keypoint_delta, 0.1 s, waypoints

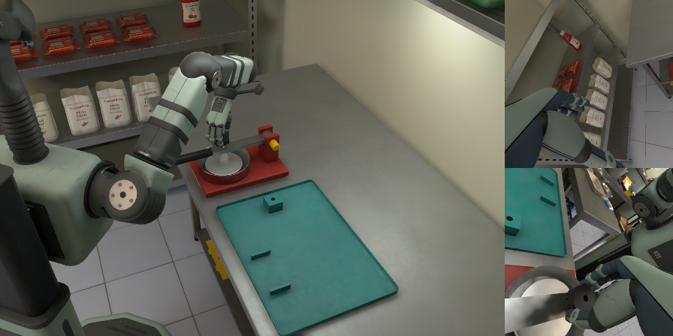R -86 780 1072, 1 100 1, -40 1 -92, 31, tips 12 14 105, 17 58 106, 4 58 106, -10 52 102. L -652 595 1233, 0 100 0, -33 0 -94, 81, tips 13 10 103, 18 -89 104, 3 -89 105, -11 -90 102. Base. Camera 915, 0 64 77, 100 1 0

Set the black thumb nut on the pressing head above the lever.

R501507501491501486503500511t501522495i500486496m500492497r500500500 L500500500 B500500500
